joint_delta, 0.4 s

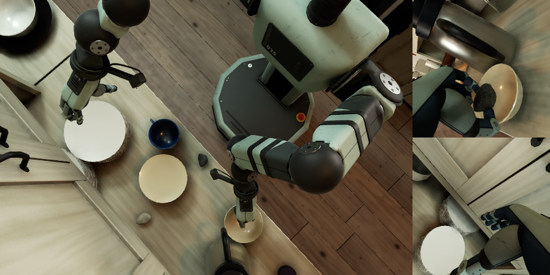R joints 152 25 53 85 66 -25 -32, 546 -183 391, 0 0 -100, 100 0 0, 81, tips 13 -10 103, 18 89 104, 3 90 105, -11 90 102. L joints 127 2 32 118 68 5 56, 466 234 80, -2 18 -98, -67 -74 -13, 16, tips 14 -19 91, 14 -58 91, 5 -38 54, -9 -35 49. Torso joints 694. Camera 475 94 1048, -8 -10 -99, -73 68 -1

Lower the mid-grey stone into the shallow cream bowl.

R500501500501500501501500 L470532468432509466576496t500498499i501503499m500500500r500500500
